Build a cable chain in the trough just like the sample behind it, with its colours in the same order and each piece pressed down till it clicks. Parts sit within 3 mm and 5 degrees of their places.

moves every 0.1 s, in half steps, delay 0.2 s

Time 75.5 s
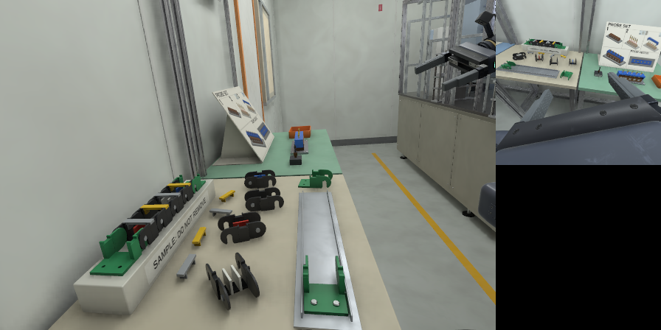C517 R616513439406533509496466594110e649435379

hold
B505497500
B516490500
B527483500
R492502503 B532480500
B528483500
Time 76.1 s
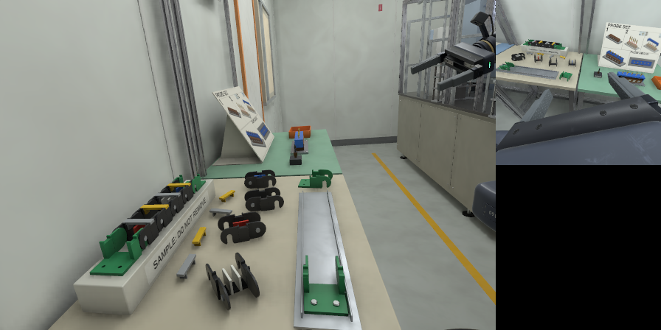C517 R612513441406533509497465594110e646435380

B516491500
hold
hold
hold
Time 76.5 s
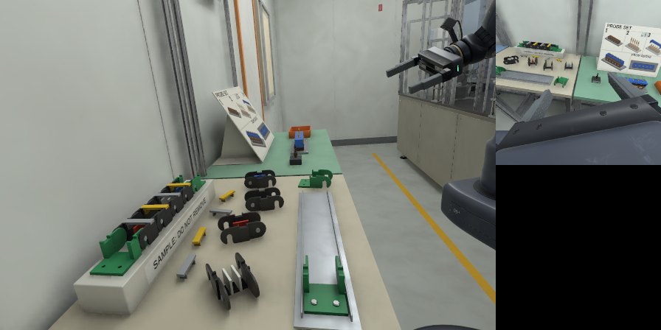C517 R600514446406534509496466594110e634435386

hold
R468502478498494495462
R436502456497486488500
R416504441496480483500
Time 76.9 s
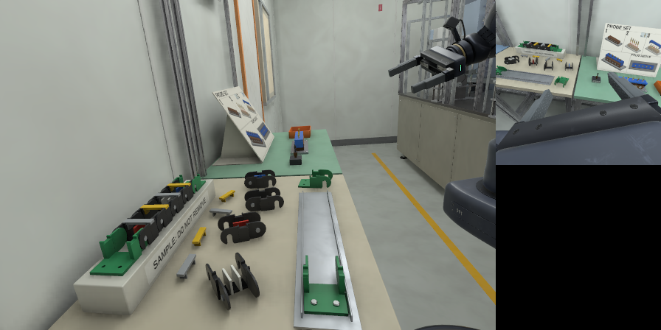C517 R601513446406534508496466594110e634435386

R412504435497476481500
R408504431498474480500
R408504431499476478500
R409504433500476480500
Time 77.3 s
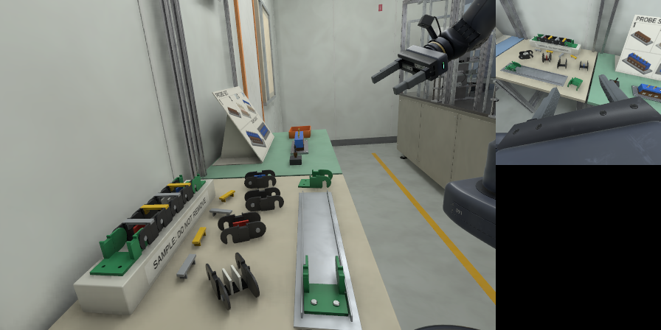C517 R583514433411545493478470593074e630435375

R409504433501478481500
R408504435501480483500
R408502435500484485500
R408504435499488487500
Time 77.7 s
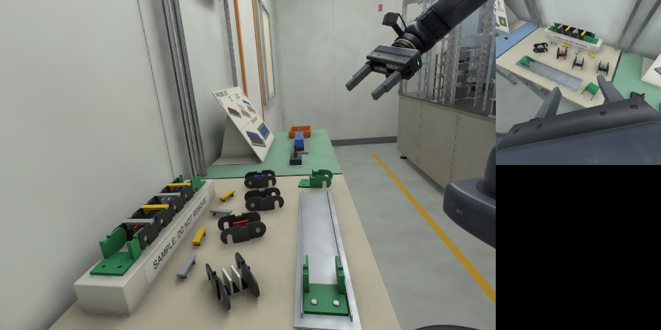C517 R563515419421558479458475587072e634435367

R407502437500492489500
R406502439499496491500
R406502439499500493500
R405502438498502495500
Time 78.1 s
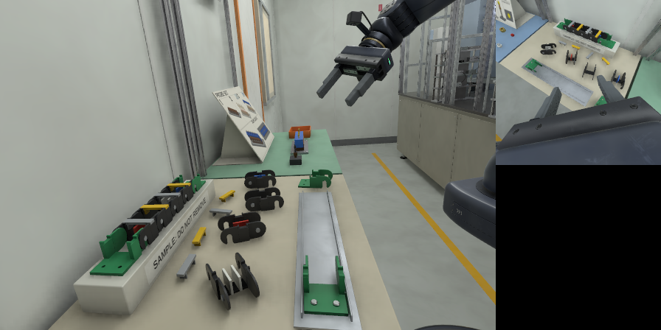C517 R543516406429565473449480584072e636435371

R405502438497506497500
R404500440496510498500
R404500440497510501500
R404504440495512502500
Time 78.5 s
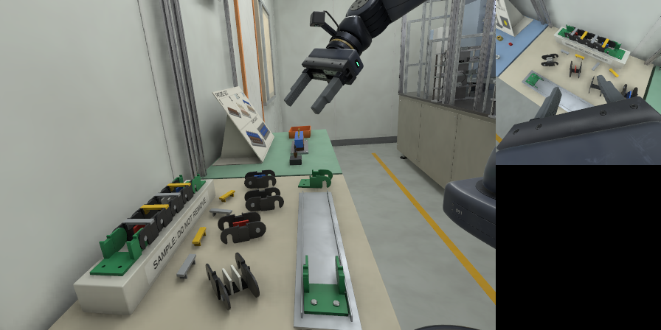C517 R522516393431567473451483586072e629435377

R406512441493514501500
R418538448492516499500
R435566459492518494500
R458592476492522488500
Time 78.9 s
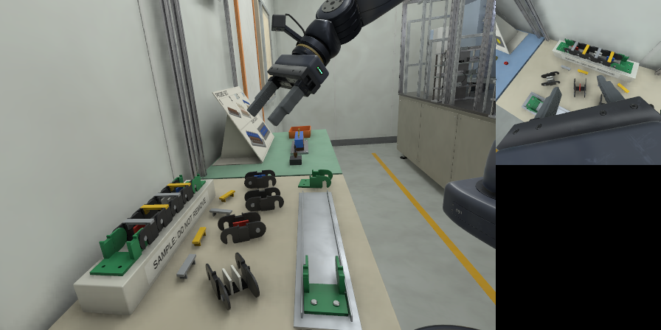C517 R501518380428566477459487590072e615436380

R482606490492524484500
R498606499494522482500
R504596502496518483500
R504574502498514488500
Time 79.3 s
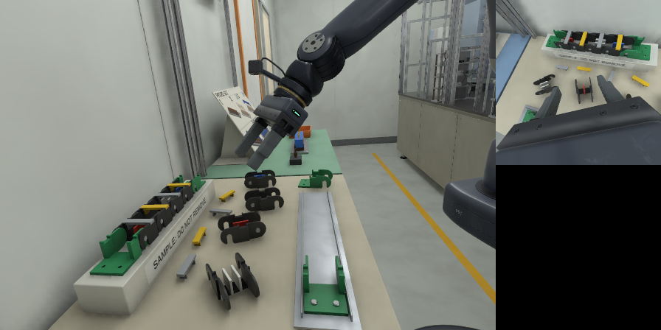C517 R494538376432571484473496596072e598441380

R504550502499508493500
R504524502500504496500
hold
R502500501
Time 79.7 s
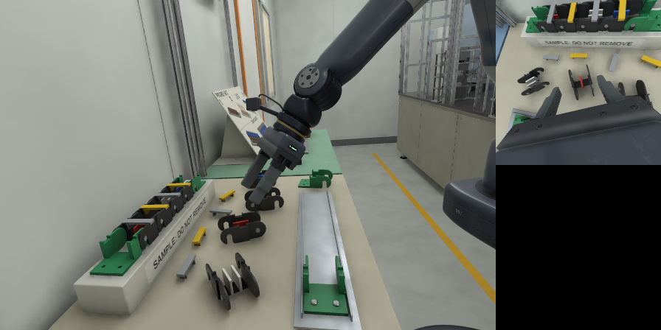C517 R494552376437577488481500598072e587446379

hold
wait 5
R501498503
hold
R502498501
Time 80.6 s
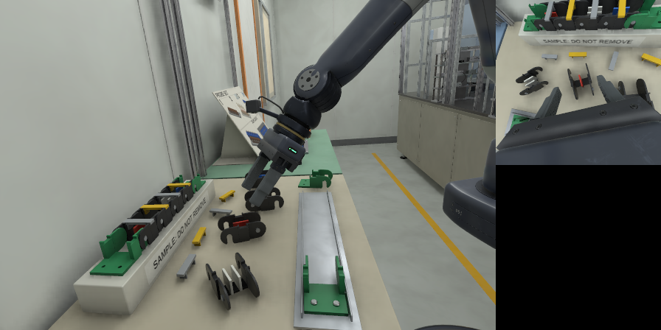C517 R494553376437577488482500598072e587446379

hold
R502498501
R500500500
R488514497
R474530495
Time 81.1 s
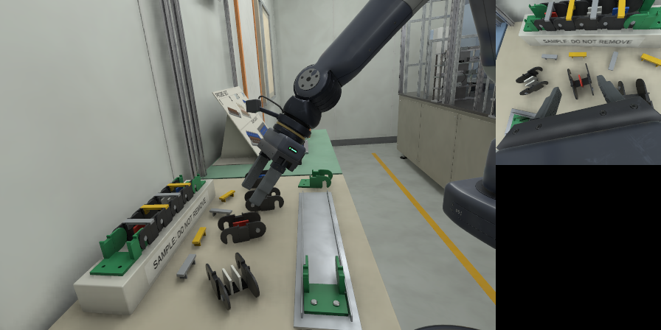C517 R494553376437577488482500598072e587446379

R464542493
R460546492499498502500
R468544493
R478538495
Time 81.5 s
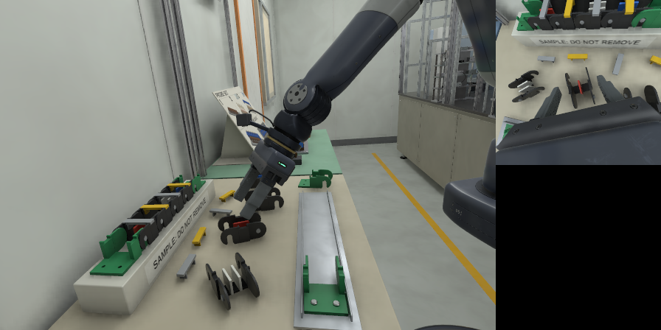C517 R488560375437577488482500598072e580450379

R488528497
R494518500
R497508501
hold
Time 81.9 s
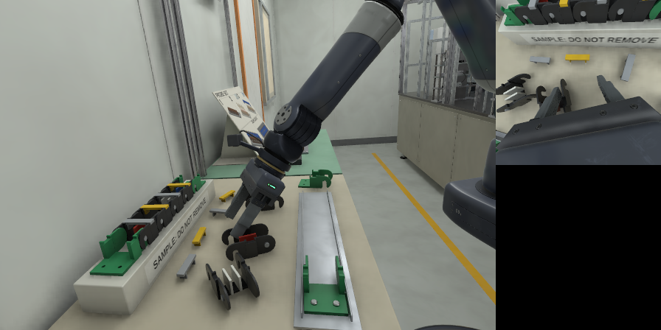C517 R483568374437577488481500598072e571457379

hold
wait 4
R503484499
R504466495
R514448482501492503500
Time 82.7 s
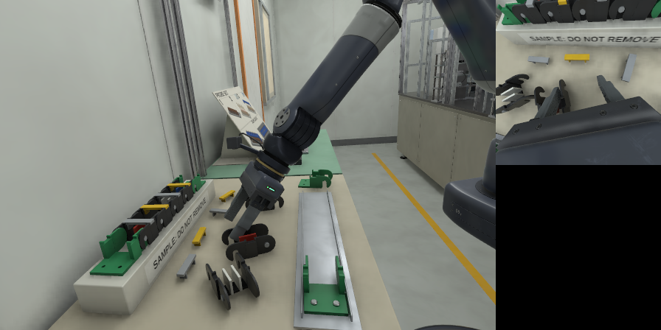C517 R483568374437576488481500598072e570457379

R524442469500484504500
R532456461498480504500
R535476458498482504500
R528490464499488502500
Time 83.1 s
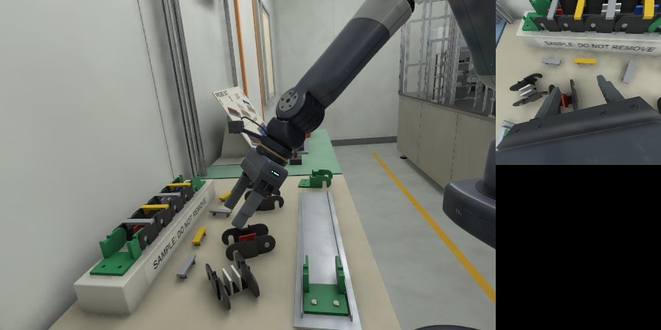C517 R485559370436575484475499597072e577452378

R520496474499492502500
R512500488
hold
hold
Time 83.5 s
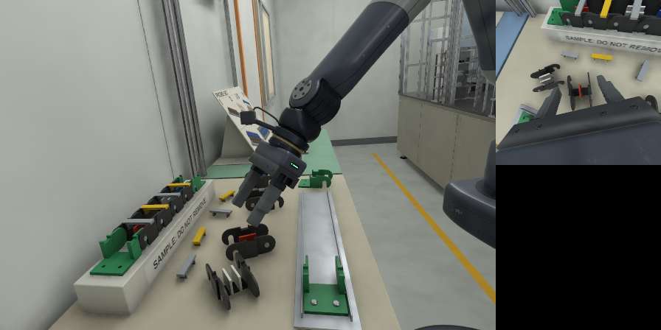C517 R491556362437574478466499594072e582449376

hold
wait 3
R489518495
R478538491
R477546493
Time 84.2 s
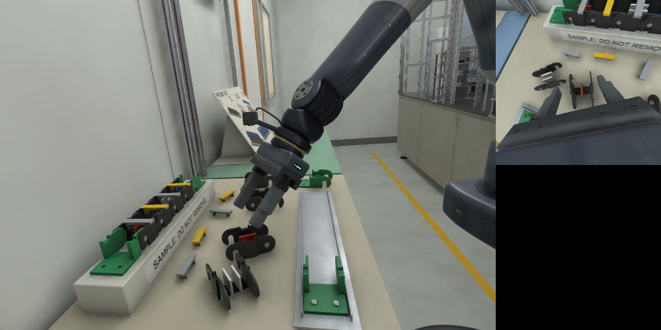C517 R491556362437574477465499594072e582449376

R484544496500498500500
R491532496
R496522498
R500510500
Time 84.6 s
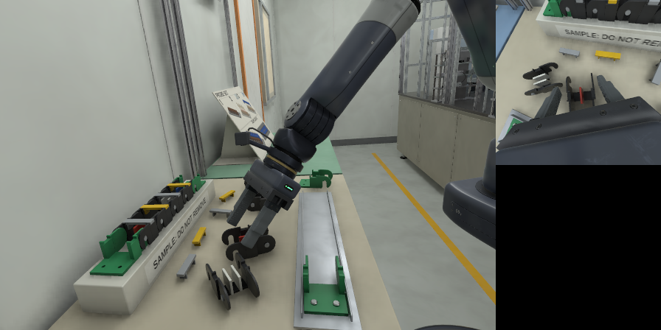C517 R487565360437574477465500594072e573455375

hold
hold
R502498501500500500472
hold
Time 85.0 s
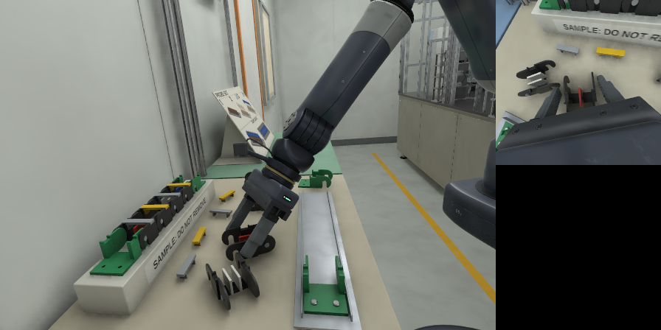C517 R486568360437574477465500594072e571457375

hold
hold
hold
hold
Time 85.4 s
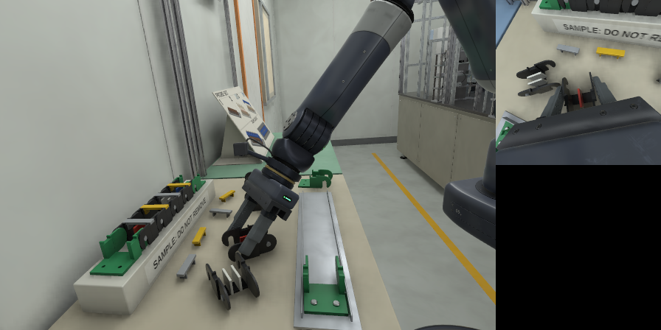C517 R486568360437574477465500594054e571457375

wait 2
R502482501500498500500
R500462500500494500500
R503444497499482502500
R508436492498472499500
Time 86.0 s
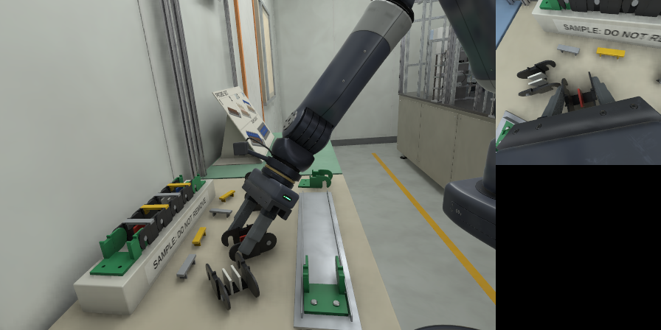C517 R486567360437574476464500593054e572456375

R515436489498466499500
R523444486500462500500
R531454483500462500500
R537462479498462499500
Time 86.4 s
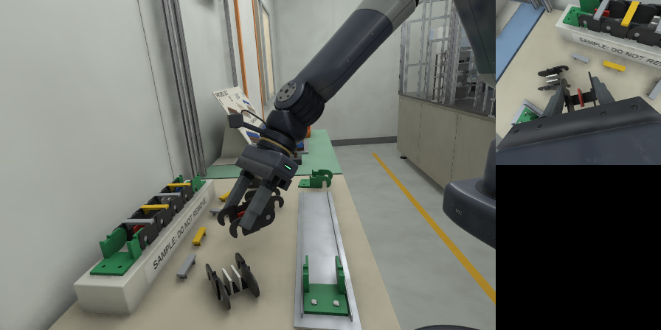C517 R488555358443574465448500585054e579451378

R542472477498462499500
R546480474498462499500
R550488473498462499500
R552494474498462499500
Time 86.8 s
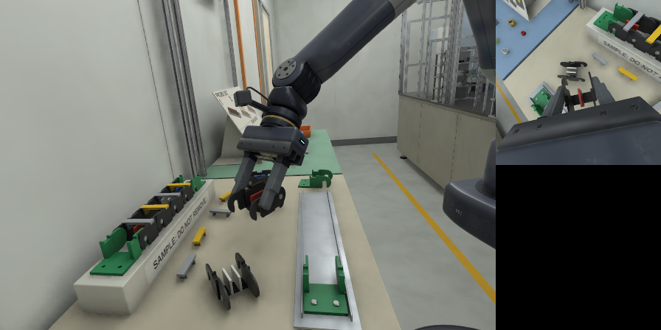C517 R495547354455574451426500567054e584448379

R555500473499462502500
R557502472499464502500
R555504473500468500500
R549508475498470499500
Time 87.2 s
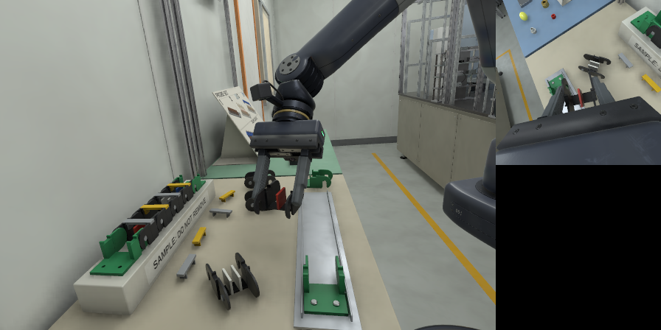C517 R506545348471574440410500544054e586447379

R537514483498476499500
R524518490500484500500
R512510497
hold
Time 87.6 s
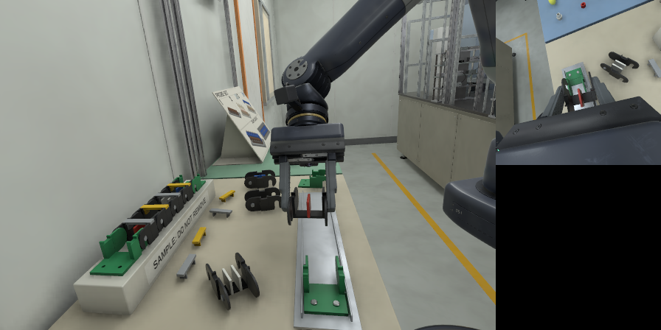C517 R516548342484574435403500523054e586447378

R502500501
hold
hold
hold
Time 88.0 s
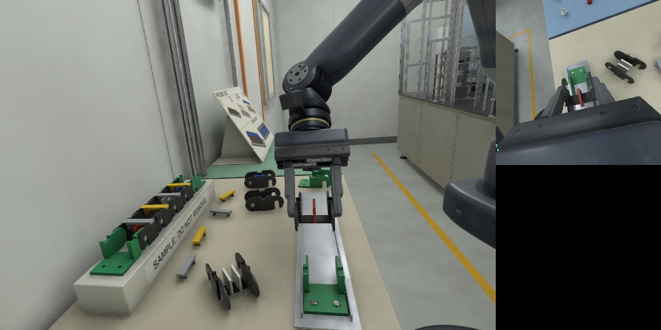C517 R518549342486574434402499520054e585447378

hold
R505518498498498499500
R508536492
R508542490497498501500
R508538492
R506532496
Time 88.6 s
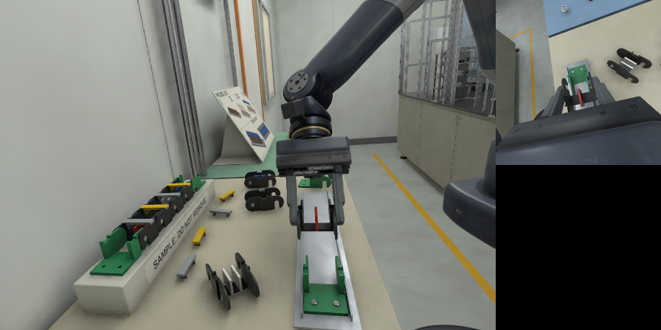C517 R518553341487574434402500519054e582449378

R504526500
R502526501
R502530501
R502532501
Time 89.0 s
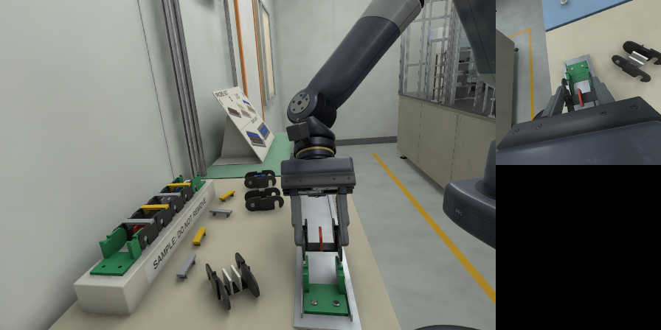C517 R519561339487573433402500519054e577452378

R502528501
R502522501
R504516502
R504518502
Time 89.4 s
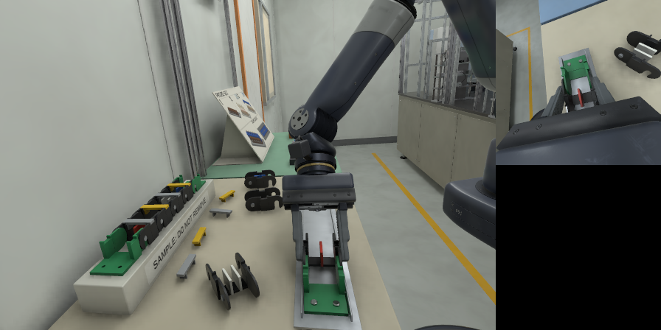C517 R519567339487573433402499519054e573455378

R504520502
hold
hold
hold
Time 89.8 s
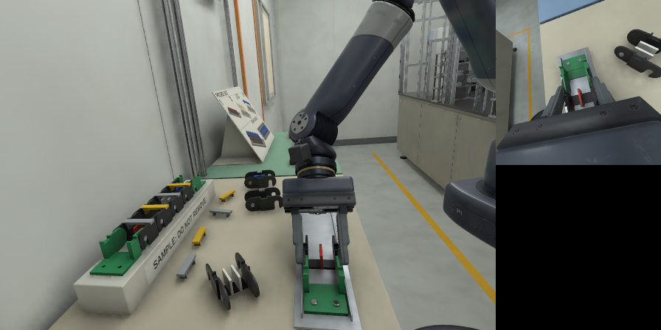C517 R519568339486572432402499519054e572456378

R504510502
R504502502503500499512
R504500502
hold
hold
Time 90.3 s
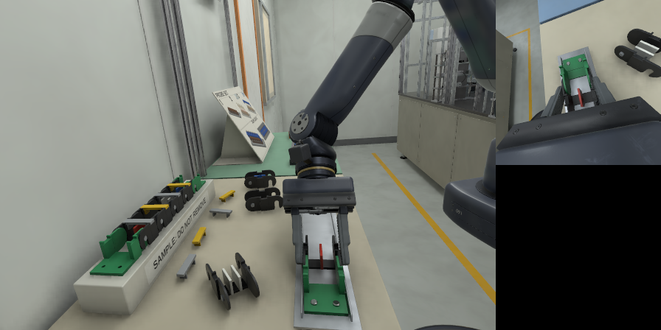C517 R519569339487572432402499519060e572456378

hold
hold
R500468511500502500500
R496438524500508500500
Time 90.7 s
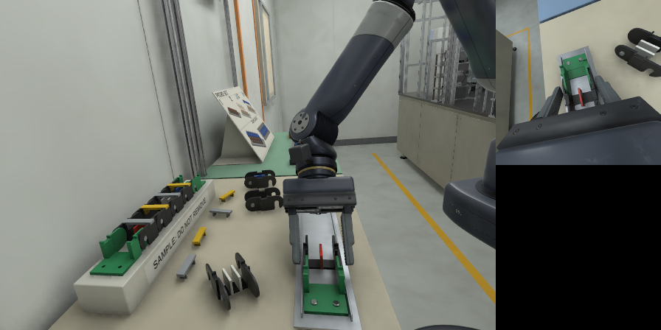C517 R519568339487573433402499519066e572456378

R492440544500522500500
R489458558501532498500
R486476564501536498500
R486488564500538500507
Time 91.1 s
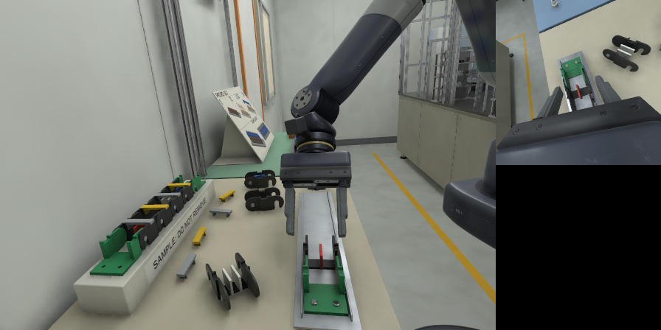C517 R518558346479573435405500530066e580450380

R487496562500538500500
R488500560503538499500
R489500556503538499500
R490500554500538500500
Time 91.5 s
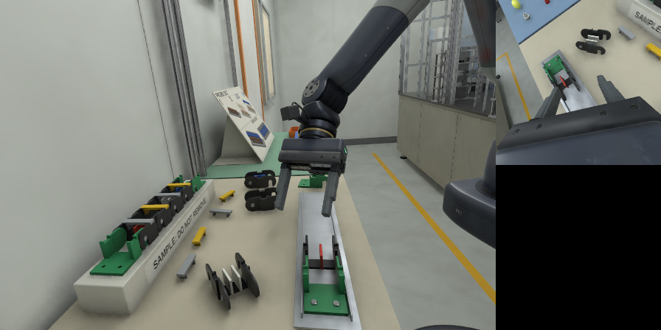C517 R515556360463573443417500555073e586447384

R489502556500538500500
R489502556503538499500
R490500559503538499500
R491500557502538501500
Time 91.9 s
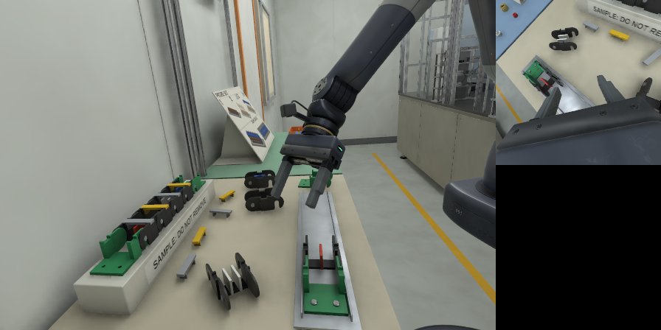C517 R513556372449574456436501576073e589445386

R490502559502538501500
R492502560501538498500
R493500564501538498500
R492500566503538499500
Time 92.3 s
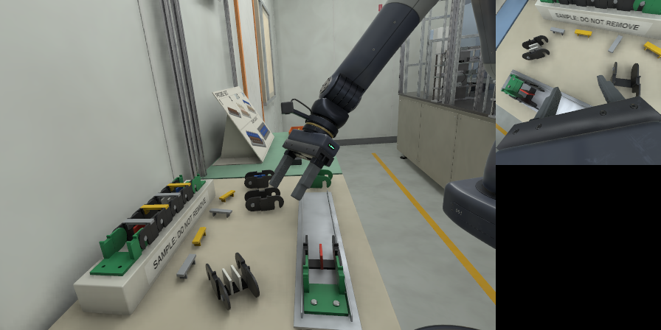C517 R511556385438574473460500592073e592444387

R493500564502534501500
R491500562500530500500
R493500553500524500500
R495500537503516499500
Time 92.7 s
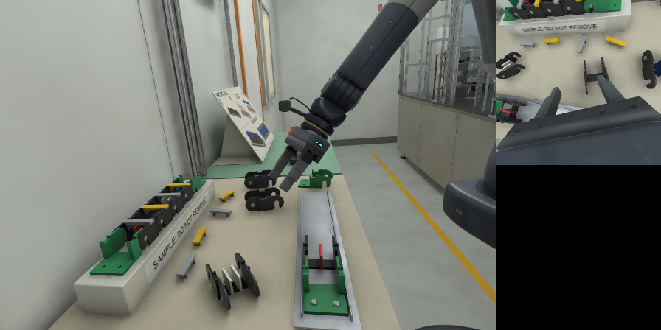C517 R509556398434574490485500599073e593444389

R500500522503508499500
R501500507500504500500
hold
hold
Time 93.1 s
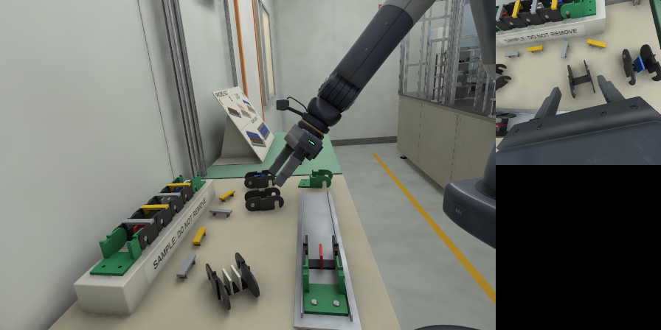C517 R508556405433575497496500600073e592444391

hold
R500498500
hold
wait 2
R487518501
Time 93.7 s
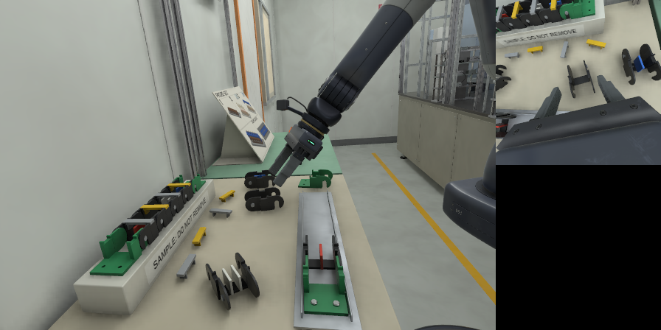C517 R508556405433574497496500600073e592444391

R474536500502498501500
R474544500
R482542501
R489534500
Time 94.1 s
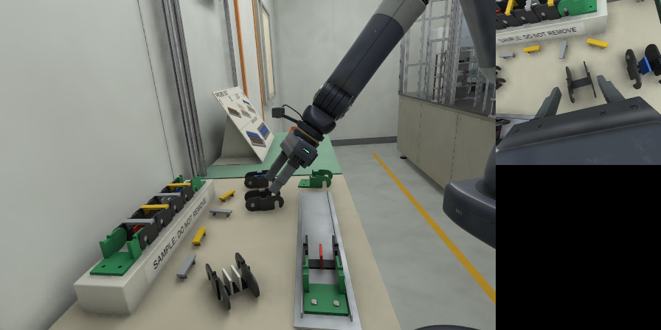C517 R505562405433574497495499600073e587447392

R496522500
R498510499
hold
hold
